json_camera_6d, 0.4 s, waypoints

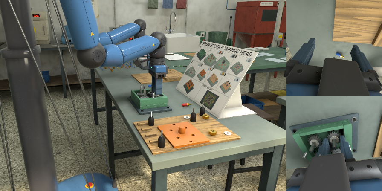R 61 -22 1092, 0 94 33, 30 31 -90, 30. L -20 -187 1444, 0 94 33, 98 -7 20, 94. Base. Camera 415, 0 -94 -33
{"right": {"position": [0.061, -0.022, 1.092], "rotation": [0.953, -0.102, 0.286, 0.304, 0.312, -0.900], "gripper": 0.030}, "left": {"position": [-0.020, -0.187, 1.444], "rotation": [-0.211, -0.323, 0.923, 0.978, -0.068, 0.200], "gripper": 0.094}, "base": [0.000, 0.000, 0.000]}

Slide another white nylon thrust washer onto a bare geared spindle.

{"right": {"position": [0.110, -0.039, 1.075], "rotation": [0.953, -0.100, 0.286, 0.303, 0.311, -0.901], "gripper": 0.037}, "left": {"position": [-0.020, -0.187, 1.444], "rotation": [-0.211, -0.323, 0.923, 0.978, -0.068, 0.200], "gripper": 0.094}, "base": [0.000, 0.000, 0.000]}
